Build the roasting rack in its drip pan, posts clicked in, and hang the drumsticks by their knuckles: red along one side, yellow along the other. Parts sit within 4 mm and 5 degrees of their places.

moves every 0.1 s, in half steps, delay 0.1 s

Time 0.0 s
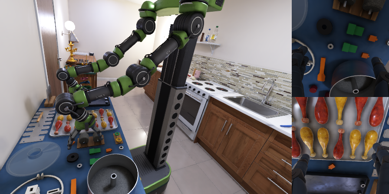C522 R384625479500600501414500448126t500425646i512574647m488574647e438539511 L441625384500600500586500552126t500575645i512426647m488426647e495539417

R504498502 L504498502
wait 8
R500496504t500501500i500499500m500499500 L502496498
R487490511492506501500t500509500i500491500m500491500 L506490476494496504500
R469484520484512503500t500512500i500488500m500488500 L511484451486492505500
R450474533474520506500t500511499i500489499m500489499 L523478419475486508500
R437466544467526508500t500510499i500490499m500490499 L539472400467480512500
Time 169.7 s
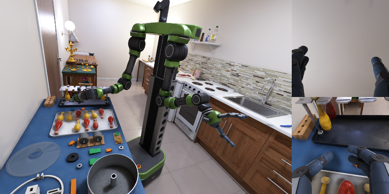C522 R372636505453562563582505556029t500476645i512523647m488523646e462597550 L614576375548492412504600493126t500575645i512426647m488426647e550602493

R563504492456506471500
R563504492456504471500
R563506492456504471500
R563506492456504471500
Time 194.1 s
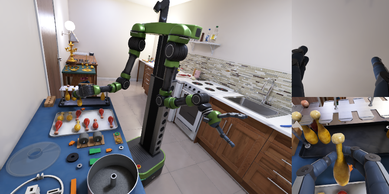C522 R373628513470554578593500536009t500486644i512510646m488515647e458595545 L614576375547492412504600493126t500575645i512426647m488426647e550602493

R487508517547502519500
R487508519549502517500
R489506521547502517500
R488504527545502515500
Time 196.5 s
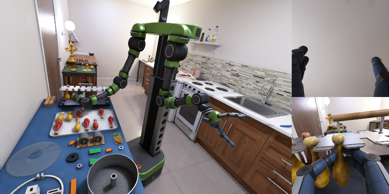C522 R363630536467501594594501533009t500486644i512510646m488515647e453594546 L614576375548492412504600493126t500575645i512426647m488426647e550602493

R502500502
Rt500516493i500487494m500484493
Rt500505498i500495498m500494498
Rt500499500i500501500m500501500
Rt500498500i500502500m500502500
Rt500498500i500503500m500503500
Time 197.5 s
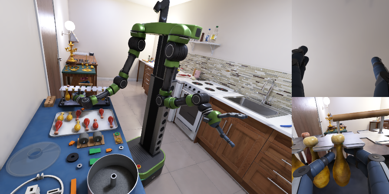C522 R363630536467501594594501533024t500478645i512518646m488522647e453594546 L614576375548492412504600493126t500575645i512426647m488426647e550602493

Rm500501500
R502498498
R509498479
R517498455
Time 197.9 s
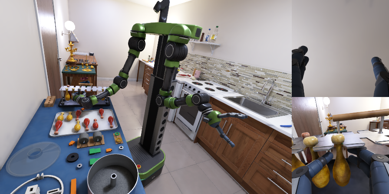C522 R363630536467501594594501533029t500476645i512522646m488523647e453594546 L614576375548492412504600493126t500575645i512426647m488426647e550602493

R525498431
R528494418496500500500
R525486397484500495500
R520476383472500492500
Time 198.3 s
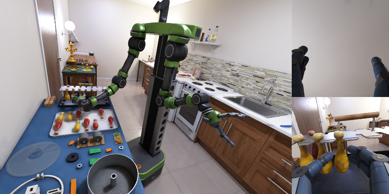C522 R367630525466502594594501534029t500476645i512522646m488523647e451591540 L614576375548492412504600493126t500575645i512426647m488426647e550602493

R512468377461498487500
R506464376455498485500
R504460382451496485500
R502458386451496485500
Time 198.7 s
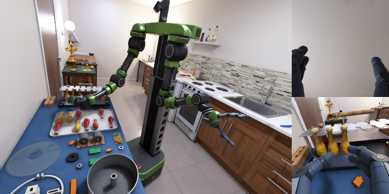C522 R369626505466523591594502534029t500476645i512522646m488523647e449585529 L614576375548492412504600493126t500575645i512426647m488426647e550602493

R501458390449496485500
R501456394449496483500
R501456396449496483500
R501456398451496483500
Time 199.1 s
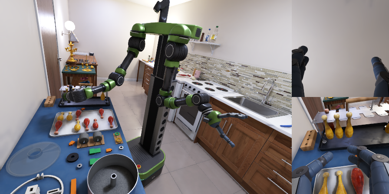C522 R369620487468550581594503535029t500476645i512522646m488523647e448580522 L614576375548492412504600493126t500575645i512426647m488426647e550602493

R501456400451496483500
R501454402449496483500
R502454404449494485500
R502456406449494485500
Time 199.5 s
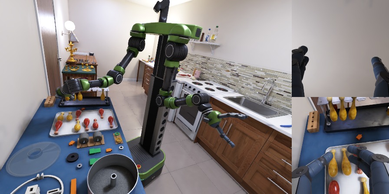C522 R369614470472572563593504536029t500476645i512522646m488523647e445575516 L614576375548492412504600493126t500575645i512426647m488426647e550602493

R502456408449494485500
R502456408449496483500
R502454410449496483500
R502454410451496483500
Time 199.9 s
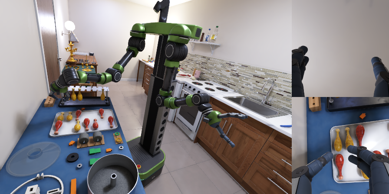C522 R369607454478589540592506538029t500476645i512522646m488523647e443570513 L614576375548492412504600493126t500575645i512426647m488426647e550602493

R504458416453494485500
R503462424457496485500
R502470440465496488500
R501474454473498490500
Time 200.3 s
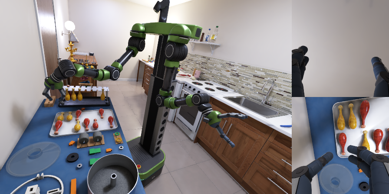C522 R370601440485597516592508538029t500476645i512522646m488523647e440566510 L614576375548492412504600493126t500575645i512426647m488426647e550602493

R502484474482498495500
R501490488
hold
hold
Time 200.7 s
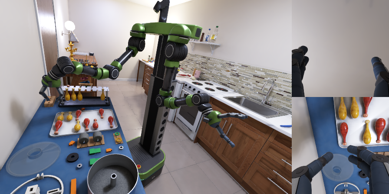C522 R370599435488599507592509538029t500476645i512522646m488523647e438564509 L614576375548492412504600493126t500575645i512426647m488426647e550602493

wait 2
R500506502e498504498 L500504504e500506500
R500516502e498514498 L500516504e500518500
R502530504e498530498 L500530504e500532500
R502544504e498542500 L500544502e500544500
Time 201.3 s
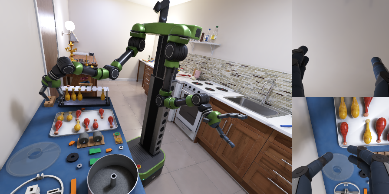C522 R370600435488599506592509538029t500476645i512522646m488523647e438564509 L614577375548492412504600493126t500575645i512426647m488426647e550602493

R502558504e500550500 L500558502e498550502
R500562502e500554500 L500562502e498554504
R500564502e498554500 L502562504e498556504
R500560504e498554500 L502558504e500556502
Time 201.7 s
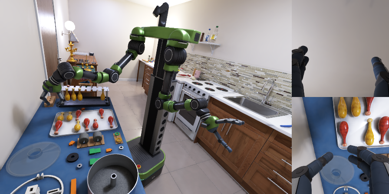C522 R370608435488599506592509538029t500476645i512522646m488523647e438572510 L614586375548492412504600493126t500575645i512426647m488426647e549610493

R500554504e498554500 L502554504e500556500
R500552504e498554498 L500552502e500556498
R502554504e498554498 L500554502e500556500
R502552502e498552498 L500552502e500556498
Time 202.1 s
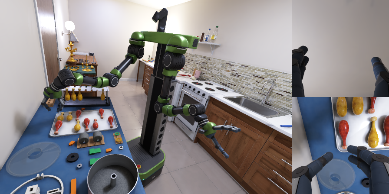C522 R370618435488599506592509538029t500476645i512522646m488523647e438581510 L614595375548492412504600493126t500575645i512426647m488426647e549618494

R502552502e498552498 L500552504e500556500
R500552502e498552498 L500552504e500556500
R500556504e498554500 L500554504e500556500
R500554504e498554500 L500552502e500556498
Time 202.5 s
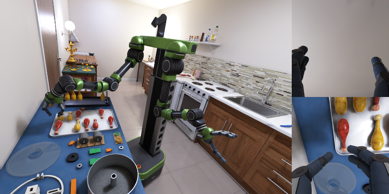C522 R370627435488599506592509538029t500476645i512522646m488523647e438590510 L614604375548492412504600493126t500575645i512426647m488426647e549627494

R500556504e498554500 L500554502e500556500
R500552502e498552498 L500552502e500556498
R500552502e498552498 L502552504e500556500
R500546502e498552498 L502546504e502556496
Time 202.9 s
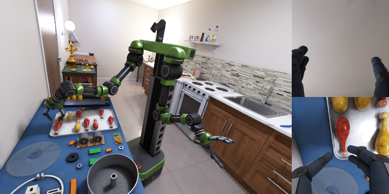C522 R370636435488599506592509538029t500476645i512522646m488523647e438599510 L614613375548492412504600493126t500575645i512426647m488426647e549636494

R502536502e498546498 L502536504e504552494
R502522502 L500522502e504536494
hold
hold
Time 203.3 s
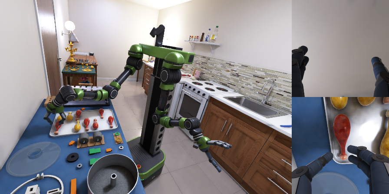C522 R370642435488599507592509538029t500476645i512522646m488523647e438607509 L614620375548492412503600493126t500575645i512426647m488426647e550644493

R500498504
hold
hold
hold
R502516506500502500500m500499500
